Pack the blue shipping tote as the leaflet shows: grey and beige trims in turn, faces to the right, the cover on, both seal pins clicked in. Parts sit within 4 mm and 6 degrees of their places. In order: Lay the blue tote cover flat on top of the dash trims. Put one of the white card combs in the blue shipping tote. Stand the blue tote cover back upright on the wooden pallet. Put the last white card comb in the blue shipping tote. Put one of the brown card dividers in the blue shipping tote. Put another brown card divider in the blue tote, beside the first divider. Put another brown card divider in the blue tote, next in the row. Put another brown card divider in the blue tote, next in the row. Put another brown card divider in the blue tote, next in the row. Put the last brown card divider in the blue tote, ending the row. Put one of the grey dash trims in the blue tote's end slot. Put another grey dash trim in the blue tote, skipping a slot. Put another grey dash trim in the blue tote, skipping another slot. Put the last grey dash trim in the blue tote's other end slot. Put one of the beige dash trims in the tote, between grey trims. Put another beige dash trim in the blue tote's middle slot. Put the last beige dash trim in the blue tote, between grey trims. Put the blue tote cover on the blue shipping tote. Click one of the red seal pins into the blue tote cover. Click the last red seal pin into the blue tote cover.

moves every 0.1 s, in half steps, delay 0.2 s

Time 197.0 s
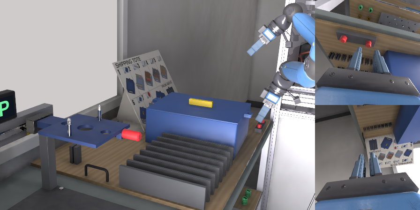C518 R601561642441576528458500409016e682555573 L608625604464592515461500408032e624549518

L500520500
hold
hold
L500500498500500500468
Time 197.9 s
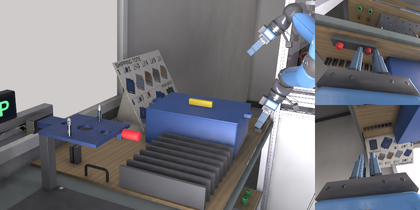C518 R601561642441576528458500409016e682555573 L608630604464592515461500408016e624548520

hold
hold
L500480500
L500458500
L496426499
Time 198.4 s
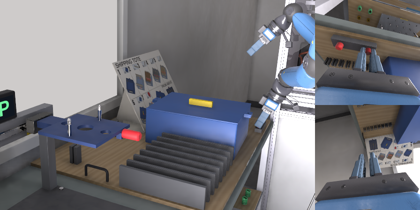C518 R601561642441576528458500409016e682555573 L608628604464592515461500408015e624548519

L488396500
L470380498
R500502498500500500516 L448380495
R503516495497500495500 L420398492
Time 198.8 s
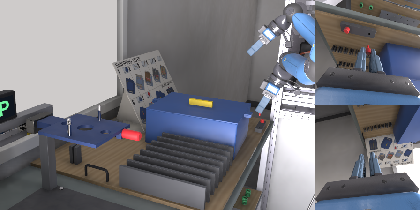C518 R601561642441576528458500409016e682555573 L605607604465592516460501408015e623550514

R509538487494500489500 L394420491
R517570475492500478500 L375448491
R524600464488498471500 L366472489
R527618457484498466500 L362488488
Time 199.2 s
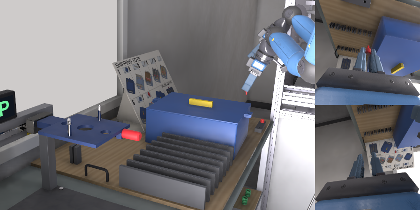C518 R603570639448582524458501409032e683556571 L583589602465592515461500408015e616550515

R532626452483498462500 L362496488
R534626452483498462500 L364498488
R534624454483498462500 L364498488
R532618455483498464500 L364500488
